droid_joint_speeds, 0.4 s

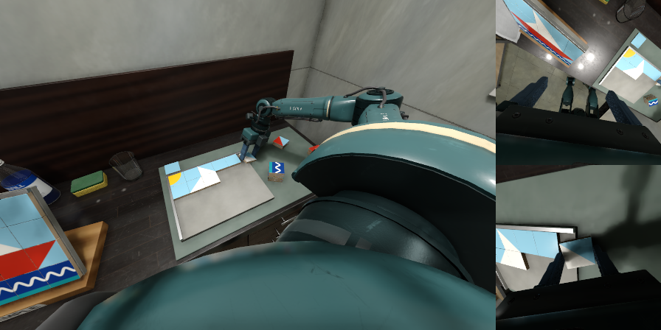R joints 62 76 -77 89 -79 66 13, 445 -413 35, 12 31 -94, -8 -94 -32, 55. L joints 122 27 -94 82 -63 105 -122, 462 122 375, 0 0 -100, 1 -100 0, 110. Torso joints 441. Base. Head -45 46. Camera 87 -57 500, 49 -49 -72, -70 -71 0

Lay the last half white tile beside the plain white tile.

[0.02, 0.00, 0.01, 0.01, -0.02, 0.04, 0.03, 0.59, 0.00, 0.00, 0.00, 0.00, 0.00, 0.00, 0.00, 0.00, 0.000, 0.000, 0.000, 0.000, 0.00, 0.00]
